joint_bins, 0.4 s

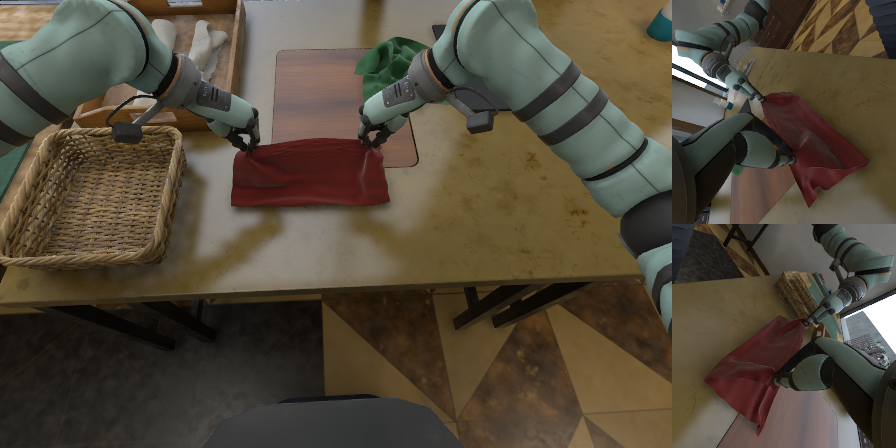R joints 66 43 -33 94 111 -93 -15, 562 -92 95, 14 0 -99, -1 100 0, 0, tips 13 42 104, 13 52 105, 5 37 54. L joints 74 56 -49 96 117 -76 -23, 562 114 95, 15 0 -99, 0 100 0, 0, tips 12 -38 105, 14 -49 106, 5 -38 53. Torso joints 143. Base. Head -3 46. Camera 206 -4 483, 48 -4 -88, -5 -100 1

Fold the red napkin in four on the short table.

131 116 128 99 132 123 113 1 128 128 128 128 128 128 128 128 128 130 114 125 97 138 120 114 0 128 128 128 128 128 128 128 128 128 128 128 128 128 128 128
